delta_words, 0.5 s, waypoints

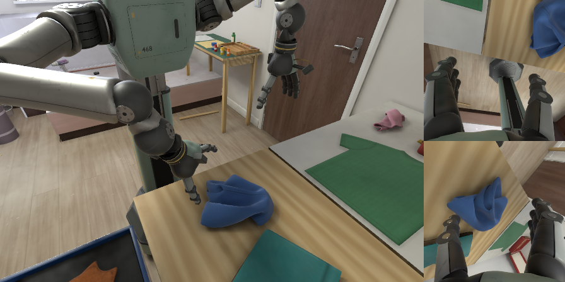R -28 448 462, 35 83 42, 17 -50 85, 126, tips 0 -75 145, 23 74 147, 0 74 147, -23 74 147. L 212 331 694, 0 100 0, -80 0 -60, 126, tips 0 76 145, 23 -74 147, 0 -74 147, -23 -74 147. Base. Camera 594, 0 59 81, 100 0 0

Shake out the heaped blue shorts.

R right 11 down 10 near 20 tipnear 16 ccw 15 tipleft 7i500500500m500500500r500500500 L right 0 tipaway 0 B500500500
